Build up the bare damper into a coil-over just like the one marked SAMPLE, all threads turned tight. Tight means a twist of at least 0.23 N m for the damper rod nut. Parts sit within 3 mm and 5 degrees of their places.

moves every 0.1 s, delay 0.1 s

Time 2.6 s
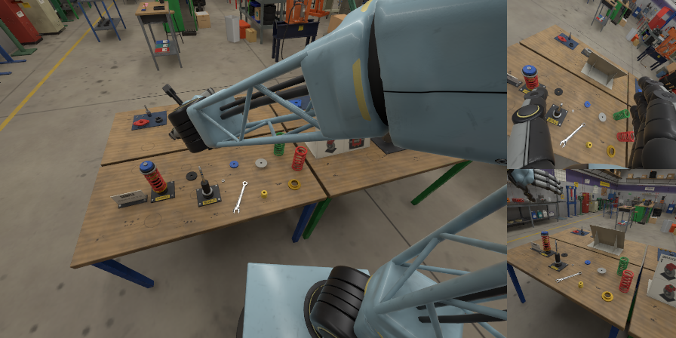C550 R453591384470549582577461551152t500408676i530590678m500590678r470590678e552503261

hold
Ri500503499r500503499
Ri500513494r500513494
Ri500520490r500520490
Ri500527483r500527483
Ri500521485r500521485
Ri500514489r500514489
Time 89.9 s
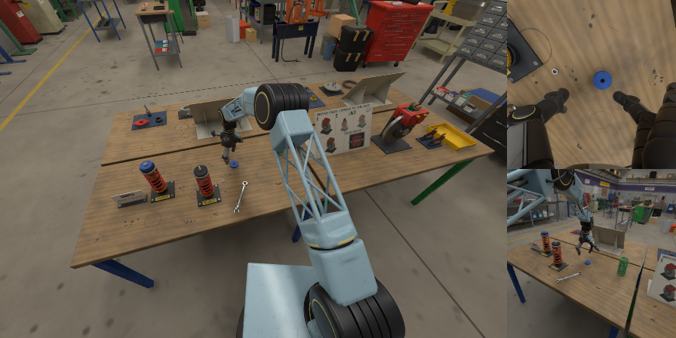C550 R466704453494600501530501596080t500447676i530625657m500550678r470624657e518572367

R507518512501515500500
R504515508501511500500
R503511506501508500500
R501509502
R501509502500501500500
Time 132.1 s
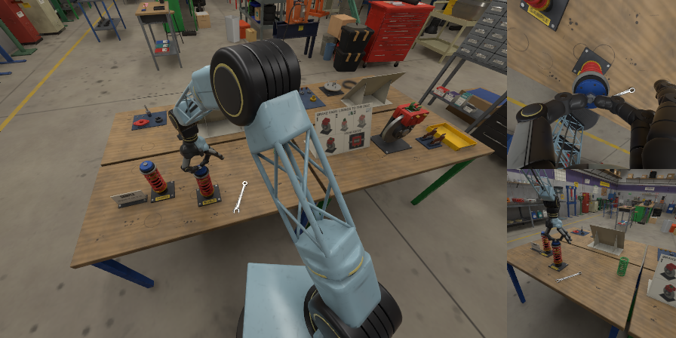C550 R436673401500600500574500567010t500481658i530611667m500514660r470612666e501539331

R500501500500549500500i500496503m500494497r500495503
R500501500500548499500t500506497i500495503m500493497r500495503e485501489
R499501500500548499500i500494503m500492496r500494504
R499501500500548500500t500506497i500494503m500491496r500495503
R499501500500548500500t500507497i500495503m500490496r500494503
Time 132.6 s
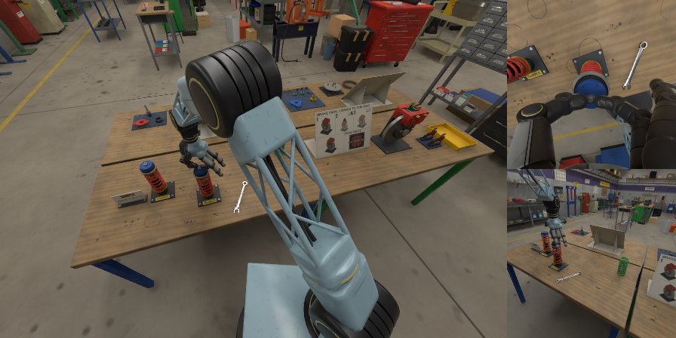C550 R436673401500600500598500483010t500482658i530605671m500515660r470605671e493539324

R499501500500543499500i500495503m500489495r500494503
R499501500500525499500t500507496i500494503r500494503
hold
R500501501i500496502m500488494r500496502
hold
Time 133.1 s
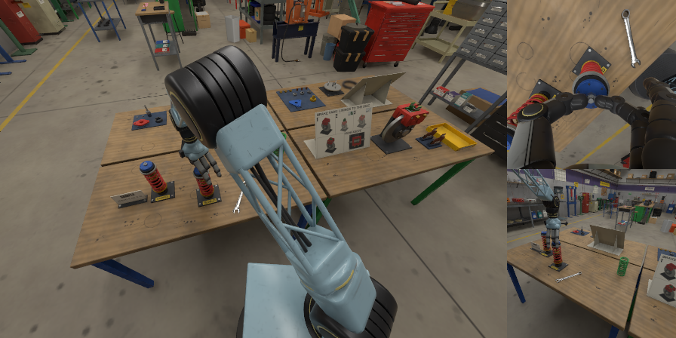C550 R436673401500600500578500438010t500482658i530597675m500515660r470597675e487539319

Rt500504497m500492496r500499501
R500501501500497500500t500501499i500501499m500498499r500501499
R500501501500495500500t500499500m500501500
R500501500500492500500
R500501500500486500500t500498500m500501500
R500501500500473500500t500498500m500501500r500501500
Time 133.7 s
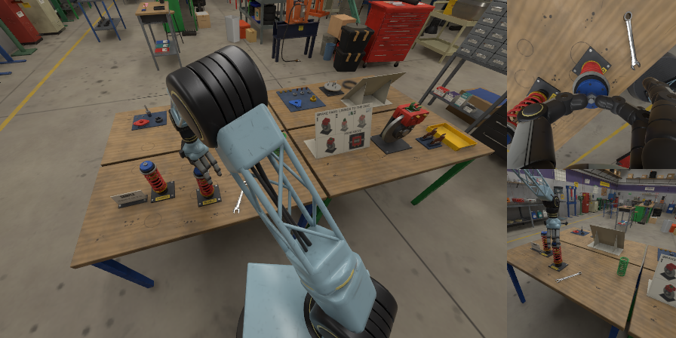C550 R436673401500600500582500443011t500482658i530597675m500516660r470597675e488539320

R500501501500462500500t500495500m500504500
R501500501500455500500t500495500i500511495m500506500r500511495
R500500500500452500500i500518490m500506500r500516491
R500499500500451501500i500516490m500503500r500516490
R501499500500452501500i500515490m500500501r500515489e520500516
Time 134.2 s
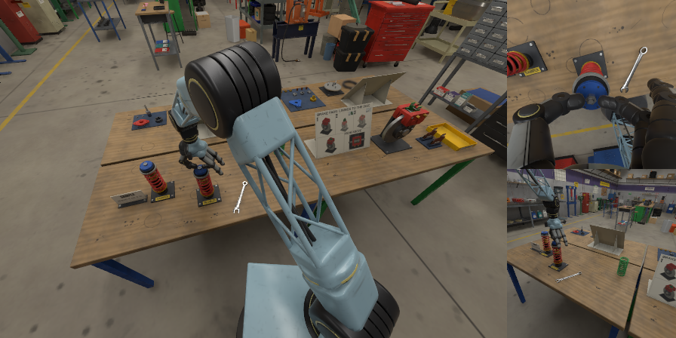C550 R436673401500600500600500508022t500477658i530607670m500522660r470607670e494539325

R501500500500452500500i500511492m500499500r500512491
R500500500499452500500i500507494r500508493
R499500500499452500500i500503497
R500500501500452500500i500504497r500501499
R500500500500451501500r500503497
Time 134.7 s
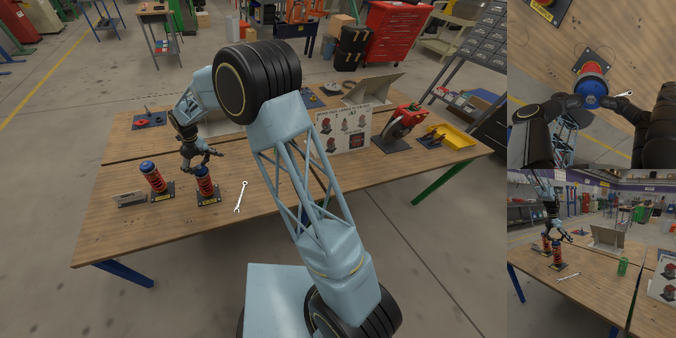C550 R436673401500600500555500583023t500476658i530620661m500522660r470621660e503539332

R500500499500451501500i500503497r500503497
R500500500500452500500r500505496
R500500500500452500500
R500500500499452500500r500505496
R501500500499452500500r500504497e518507517
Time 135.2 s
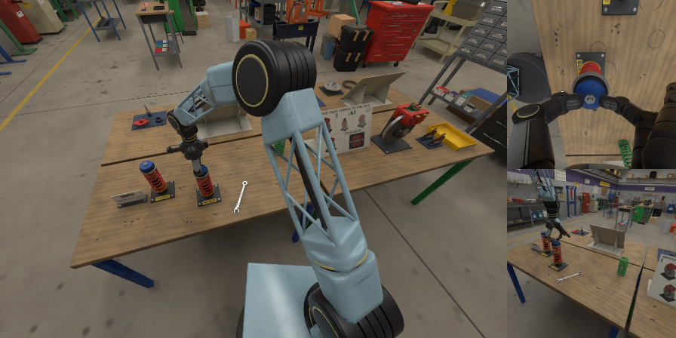C550 R436673401500600501468499595023t500476658i530624657m500522660r470622660e511540339

R500500500500452500500r500501498
R500500499500452500500
R500500499500452500500r500501499
R500500499500452500500r500505496
R500500499499453500500r500505496
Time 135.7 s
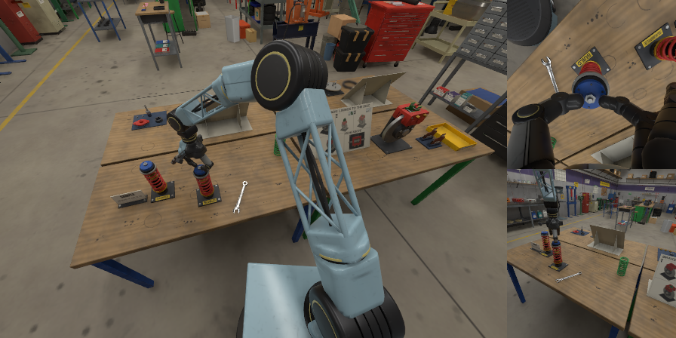C550 R436673401500600500406500533023t500476658i530624657m500522660r470621661e519544347

R500500499499453500500r500502498
R500500500500462500500e514509513
R500500500500481501500r500501499
R500500500
hold
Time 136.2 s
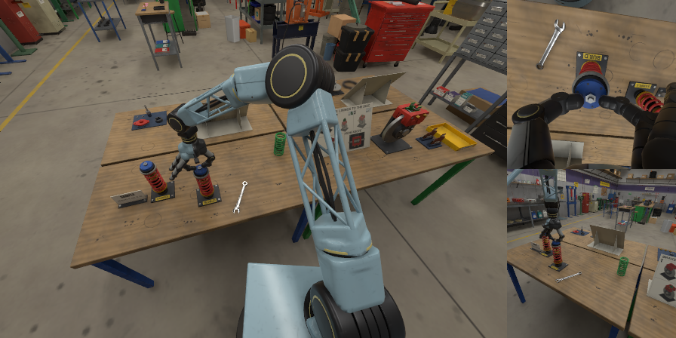C550 R436673401500600500407500464023t500476658i530624657m500522660r470622659e526549353

hold
Rt500503500m500497500r500502498
Rt500505500m500495500
Rm500495500
Rt500504500m500495500r500502498
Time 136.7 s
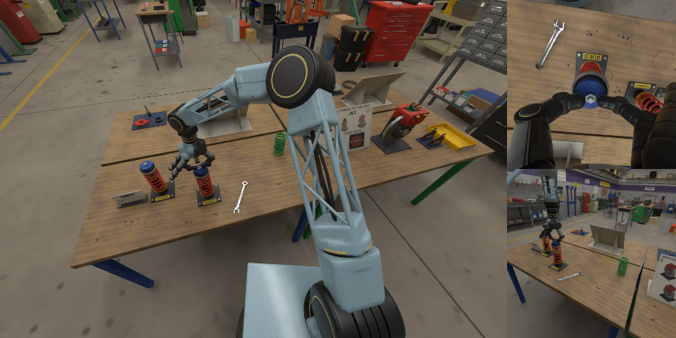C550 R436673401500600500407500464017t500479658i530624657m500519660r470623659e526549353

Rt500503500m500495500
Rt500498500m500495500
Rt500499499m500499499
Rt500502498i500497503m500496497r500501499
R501500500500509499500i500493506r500499501
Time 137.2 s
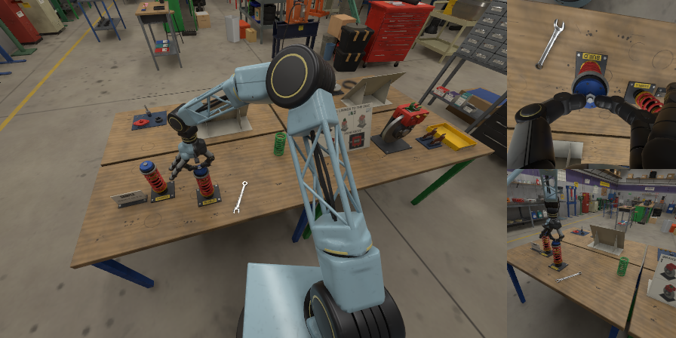C550 R436673401500600500407500464012t500480658i530624657m500514660r470622659e526549353

R501500500500527499500t500503499m500496498r500498502
R500500500500541500500m500495498r500497502
R500500500500547500500t500503499i500495504r500497502
R501500501500548500500t500504499i500494504m500494498r500497503
R501501500500547500500i500494504m500493497r500493505
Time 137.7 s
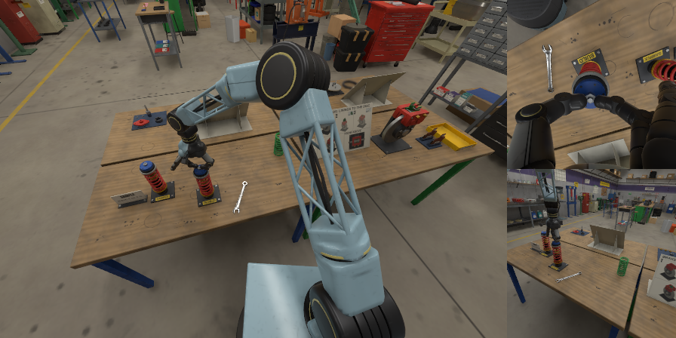C550 R435673401500600500403500525010t500481657i530616664m500514659r470618663e520545348

R501501500500547500500t500505498i500494504m500492497r500492506
R501501500500547500500i500493505m500491496r500493505
R500501500501547499500t500506498i500492505r500494504e486495488
R500501500500547499500
R500501500500547500500t500507497i500496502m500489495r500495503
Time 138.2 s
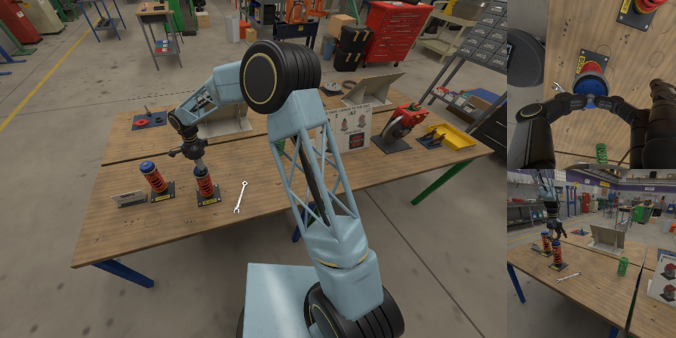C550 R436673401500600500458500591010t500481658i530605671m500514660r470608670e513542341

R500501500501547500500t500507496i500495503r500495503
R500501500501547500500i500494503r500495503
R500501500500547500500
R500501500500547500500i500497501m500489494r500497502
R499501500500547499500i500497501
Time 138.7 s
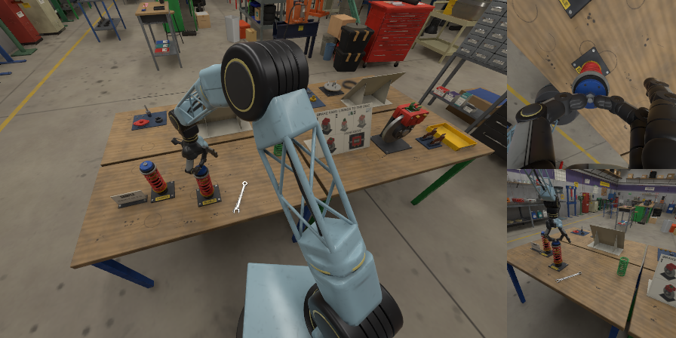C550 R436673401499600500544500590010t500481658i530598675m500513660r470602673e505539334

R499501500500547499500
R499501500500547500500i500498501r500500499
R499501500500547500500
R499501500500547499500r500499500
R499501501500547499500r500496502
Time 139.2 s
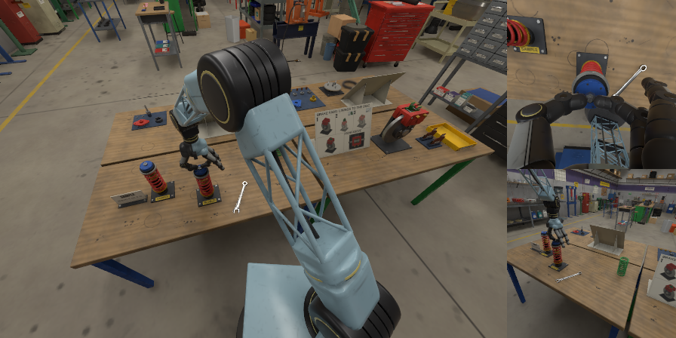C550 R436673401499600500597501523010t500481658i530595676m500514660r470600674e497538327

R499501501500547499500e486502489
R499501501500547500500
R499501501500539500500
R499501501501520500500r500498501
hold
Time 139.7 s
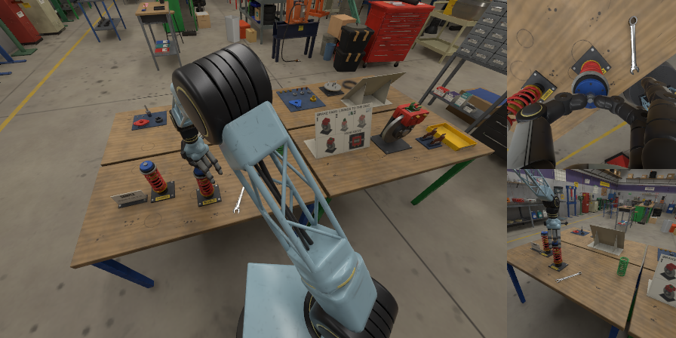C550 R436673401500600500585500448010t500481658i530595676m500514660r470597676e489539321

hold
R499501502500498499500t500506497m500491496r500499500
R499501502500496499500t500502499m500496499r500500499
R500501502500493500500t500499500m500499500r500501500
R500501502500488501500m500501500
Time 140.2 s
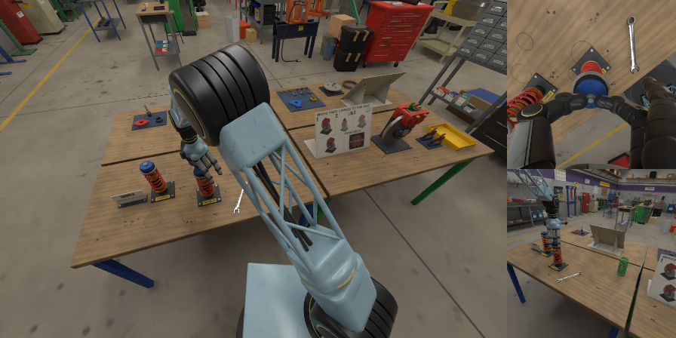C550 R436673401500600500586500449010t500482658i530595676m500515660r470595676e488539320

R500501502500475500500t500498500
R500501501500463500500t500498500m500501500
R500500500499455500500t500496500m500502500
R500500501499452500500t500495500i500508496m500506500r500508496
R500500501500451500500t500497500i500517491r500518489
